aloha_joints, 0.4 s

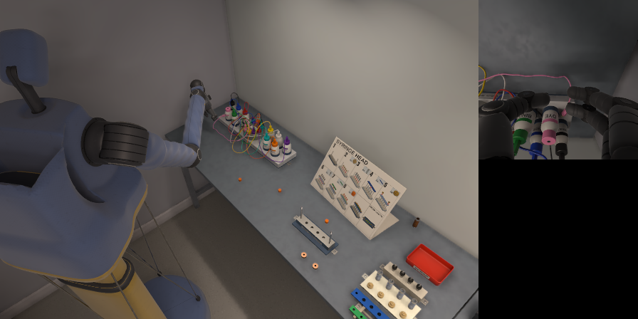R joints 39 0 -13 64 -8 -92 -31, 1004 -134 118, 18 -11 -98, 63 77 3, 26, tips 0 -25 159, 15 24 160, -15 24 160. Torso joints 926. Base. Camera -585 -845 1402, 67 24 -70, 23 -97 -10
[0.674, -0.006, -0.234, 1.115, -0.142, -1.613, -0.540, 0.17, 0.000, -0.025, 0.159, 0.015, 0.024, 0.160, -0.015, 0.024, 0.160, 0.926, 0.000, 0.000, 0.000]

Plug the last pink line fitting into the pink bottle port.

[0.682, -0.014, -0.194, 1.030, -0.236, -1.553, -0.653, 0.17, 0.000, -0.025, 0.159, 0.015, 0.024, 0.160, -0.015, 0.024, 0.160, 0.926, 0.000, 0.000, 0.000]
